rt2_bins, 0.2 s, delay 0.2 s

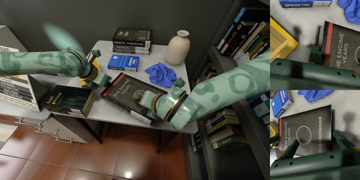R 461 -10 812, 52 25 -81, -14 -92 -37, 110. L 547 180 792, 36 -33 -87, -42 -89 16, 0. Base. Head 9 52. Camera 224 11 1190, 61 9 -78, 15 -99 0

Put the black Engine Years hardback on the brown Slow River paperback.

0 128 128 125 128 128 128 1 128 128 125 128 128 128 255 128 128 128 128 128
